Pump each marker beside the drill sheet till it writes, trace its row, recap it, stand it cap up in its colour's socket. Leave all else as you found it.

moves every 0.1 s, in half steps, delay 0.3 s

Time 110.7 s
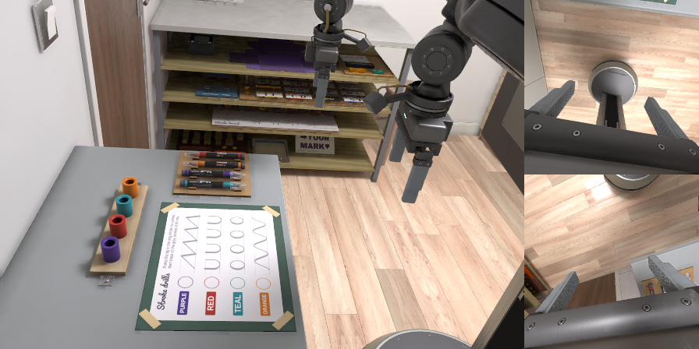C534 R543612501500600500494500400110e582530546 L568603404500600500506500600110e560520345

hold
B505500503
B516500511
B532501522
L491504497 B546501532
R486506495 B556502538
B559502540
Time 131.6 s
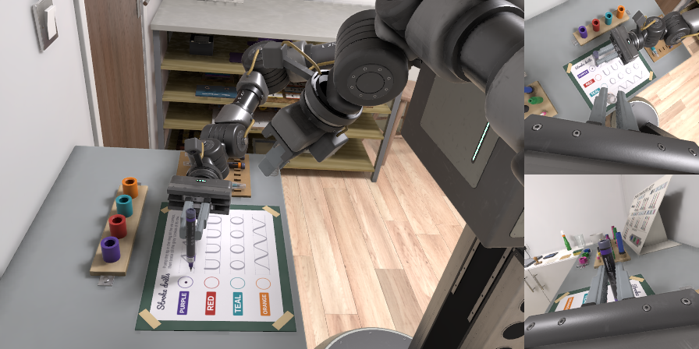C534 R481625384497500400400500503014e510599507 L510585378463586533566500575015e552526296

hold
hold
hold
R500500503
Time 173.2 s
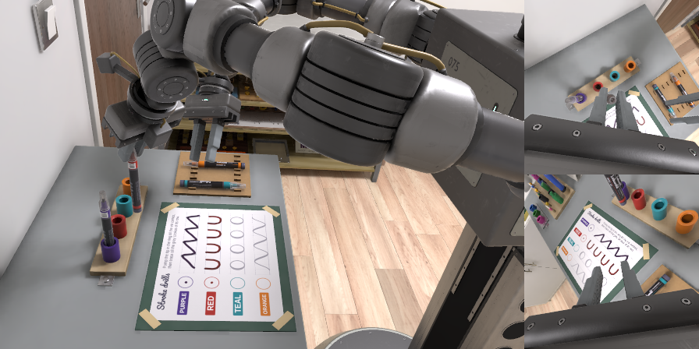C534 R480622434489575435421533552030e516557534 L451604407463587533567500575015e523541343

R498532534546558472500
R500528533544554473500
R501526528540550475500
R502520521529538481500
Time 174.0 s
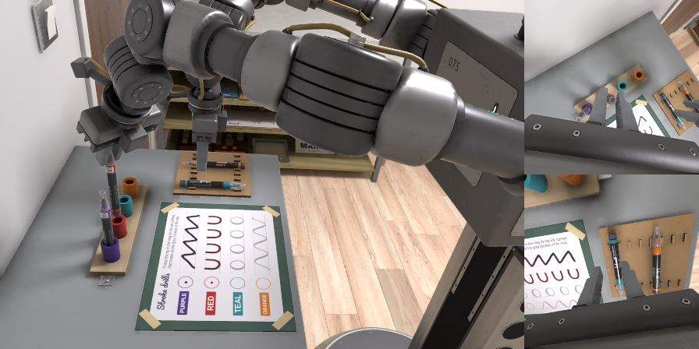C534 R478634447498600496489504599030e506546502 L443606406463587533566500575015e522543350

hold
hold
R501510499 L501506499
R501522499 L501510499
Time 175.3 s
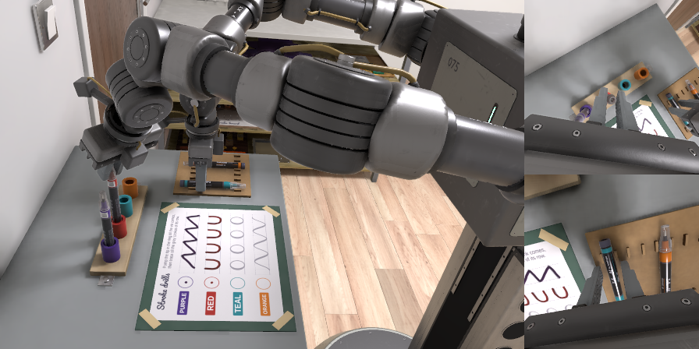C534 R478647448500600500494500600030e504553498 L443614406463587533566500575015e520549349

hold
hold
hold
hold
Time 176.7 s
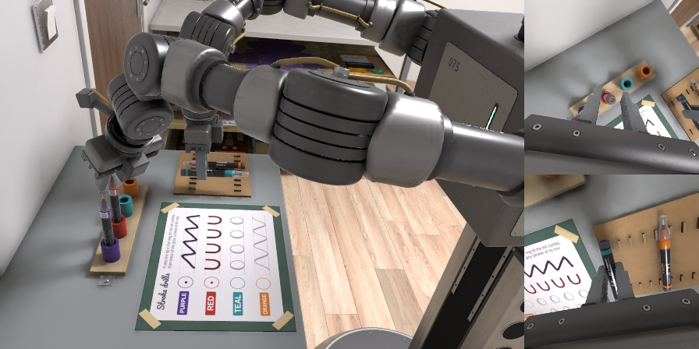C534 R479639446507600493501507600014e505550500 L443618406463587533566500575031e520551348

R514450453456546456500 L511442502e508458500
R514456453456546456500 L529432508e514448485
R513466454458544458500 L553436511
R511476453456544456500 L577442514
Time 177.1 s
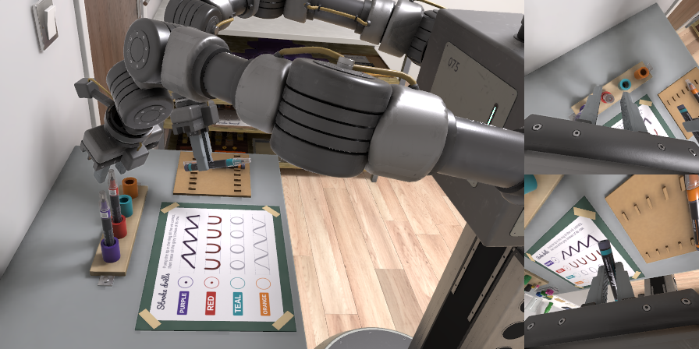C534 R482627436529586459538529588014e506555508 L444612406463587533566500575031e521549348

R507480452456546456500 L593448518
R506482453456546456500e536612555 L601450521
R504482457456546456500 L604450523
R503482459456546456500 L600452522e523458472
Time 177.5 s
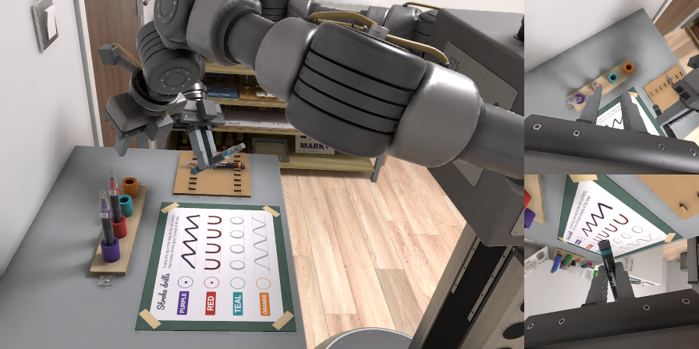C534 R485621427533560427571535561014e509570519 L455600409462587533566500575031e524539343

R503484459458544458500 L593458521e521460484
R500484462459542459500 L570468513e517468491
R499486466462540462500 L547478508
R499490475471532470500 L523490505
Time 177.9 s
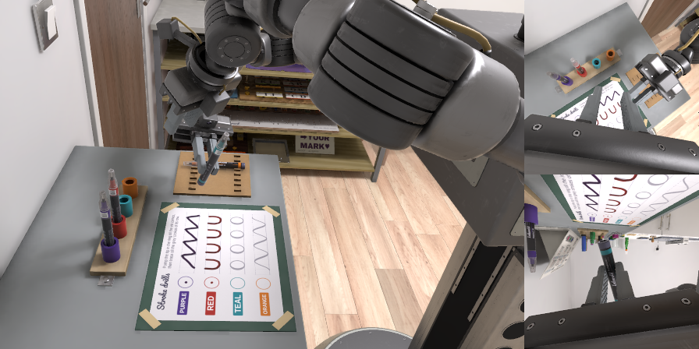C534 R485618420522531408592524531014e517592529 L473591413462586533566500575031e528531336

R498492482481520482500
R500496492491510492500
hold
hold
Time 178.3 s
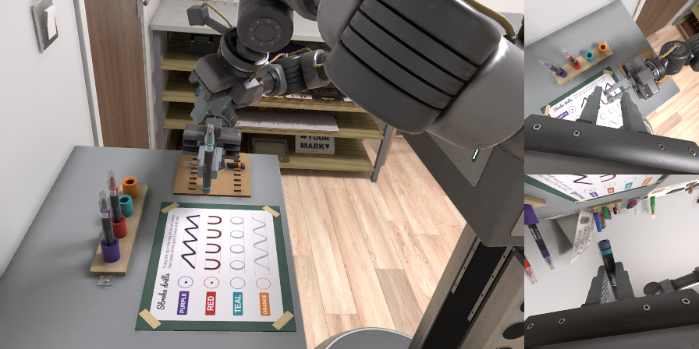C534 R485615413500503400600502500014e527612531 L483586415462587533566500575031e530527335

R501500499
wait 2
L503512500
L503526500
L501540501
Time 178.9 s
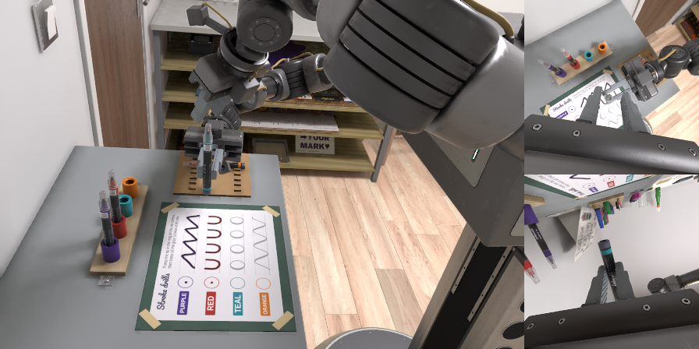C534 R485614412497500400600500497014e529615531 L483586415463587533566500575031e530527335

L500544500
L500540500
L500528500
L500514500
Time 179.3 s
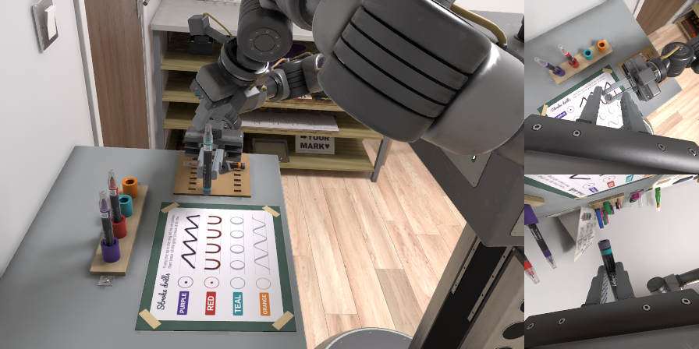C534 R485614412497500400600500497014e529615530 L483590415463587533566500575031e529529335

hold
hold
L500500500500500500470
hold
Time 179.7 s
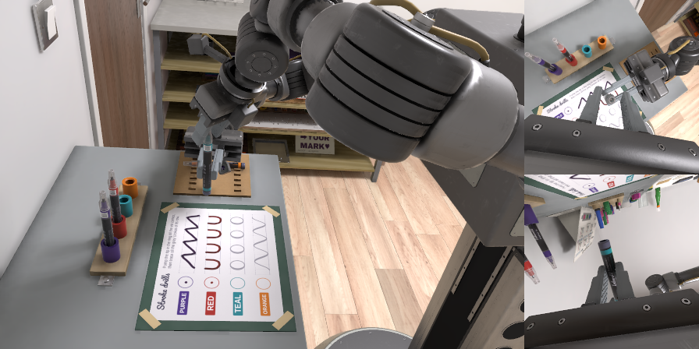C534 R485614412497500400600500497014e529615530 L483597415463587533566500575031e527533334

hold
hold
hold
hold
hold
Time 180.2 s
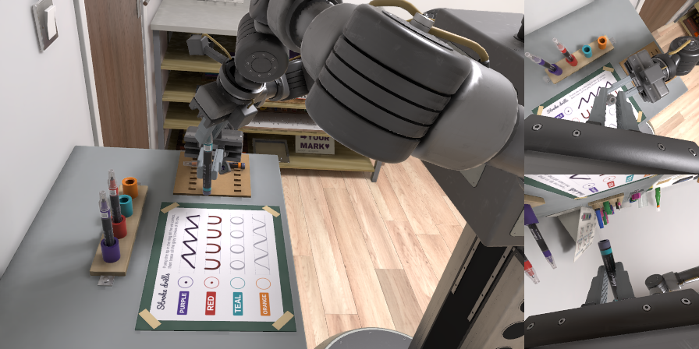C534 R485614412497500400600500497014e529615530 L483597415463587533566500575015e527533334

hold
L503490500
L503482500
L501472501
L500464500
L500458500
L501452499
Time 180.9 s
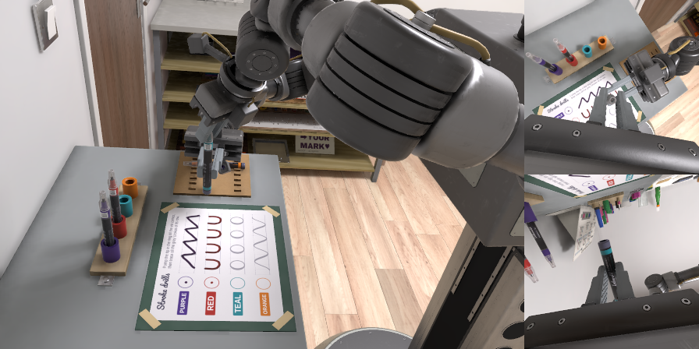C534 R485614412497500400600501497014e529615530 L483596415463587533566500575015e527533334

L501444499
R501510501501500501500 L504450496e517466494
R504500496500500514500 L505478491
R505500489501500528500 L508492480
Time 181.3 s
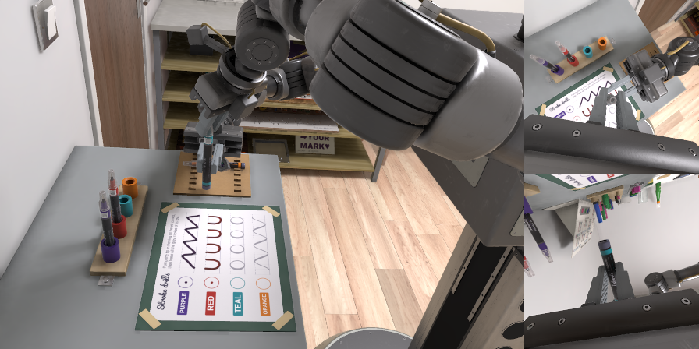C534 R485613412497499400600500497014e529615530 L483591415463587533566500575015e528530335

R509502478502500554500 L517502461
R515500470503500576500 L525502444
R520500464502500595500 L532502431
R523500461502500606500 L534500428
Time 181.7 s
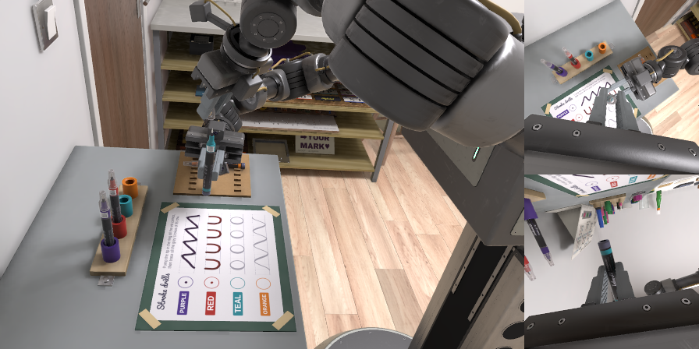C534 R485615411497500400600509497014e529615530 L484584414463587533567500575015e531526333

R523502461502500612500e484490485 L534500428
R521502462502500609500e482488484 L533500430e536502429
R520504464502500609500 L533500430e540502428
R521506462504500610500 L534500428e542506429
